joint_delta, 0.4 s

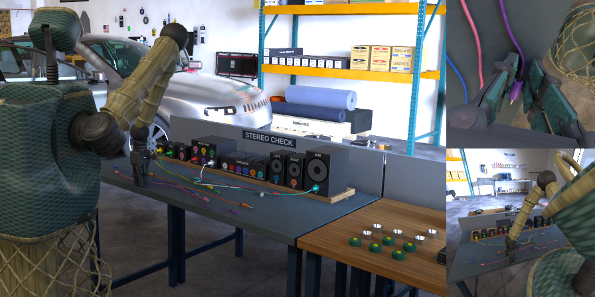R joints 133 3 33 128 -68 -28 4, 519 -2 18, 0 0 -100, -99 12 0, 18. Torso joints 670. Camera -1291 -1556 711, 83 51 -22, 53 -85 1

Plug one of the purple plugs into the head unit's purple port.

R500502501499503497496482
